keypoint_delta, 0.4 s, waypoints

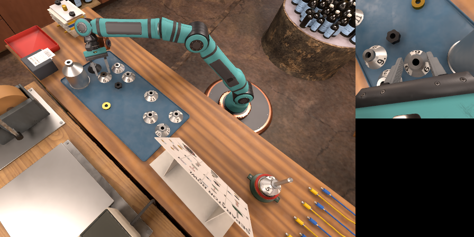R -341 825 699, 26 77 -59, -91 0 -41, 54. Base. Camera 874, 7 88 46, 100 -8 0

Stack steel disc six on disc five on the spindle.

R500505500500500499500500500 B500500500
